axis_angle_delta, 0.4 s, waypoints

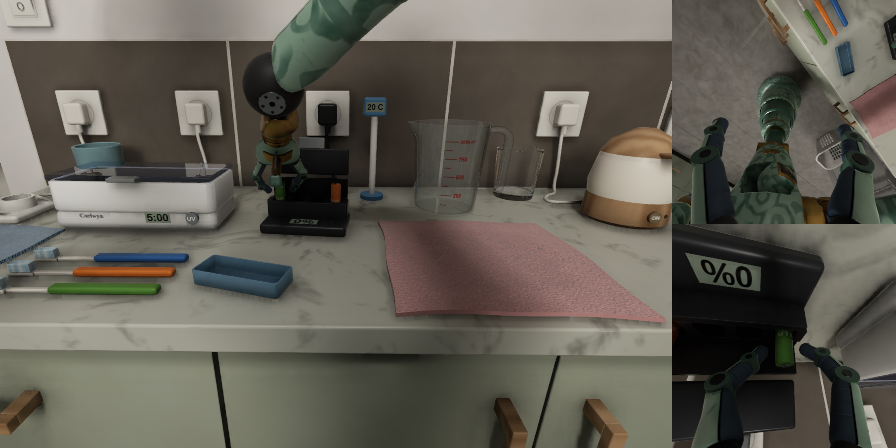R 531 -368 58, 47 -33 -82, 59 81 1, 25, tips 0 -18 97, 0 17 97. L 357 -31 352, 0 0 -100, 0 -100 0, 83, tips 0 50 96, 0 -49 97. Camera 102 -66 196, 67 -65 -35, -70 -72 0

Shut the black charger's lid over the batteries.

right position: -0.5 -0.2 2.6; rotation: -0.12 0.04 -0.99 2.2; gripper: 2.6; thumb: 0.0 0.0 -0.1; index: 0.0 0.1 -0.1
left position: 0.0 0.0 0.0; rotation: -0.70 -0.71 0.06 0.1
